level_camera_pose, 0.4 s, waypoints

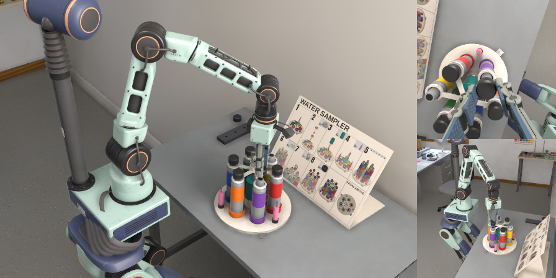R 164 1024 1243, 0 100 0, -37 0 -93, 35. Base. Camera 1264, 0 59 81, 100 0 0
R541756561500600500463500407035 B500500500

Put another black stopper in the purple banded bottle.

R541759561500600500463500407000
